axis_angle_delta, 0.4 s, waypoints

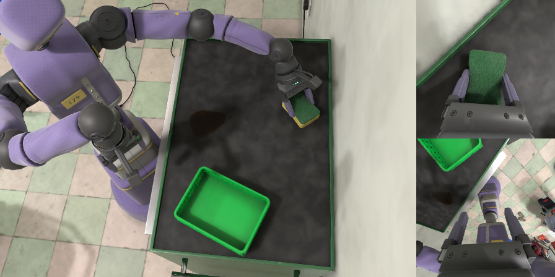R 378 2 1199, 0 0 -100, 0 -100 0, 68. L 473 459 988, 62 -7 -78, -11 -99 0, 56. Camera 771 26 1950, -38 17 -91, 62 78 -11

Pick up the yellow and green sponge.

right position: 0.0 0.0 0.0; rotation: 0.68 -0.73 0.05 0.1
left position: 0.0 0.0 0.1; rotation: -0.71 0.68 -0.18 0.1; gripper: 5.3
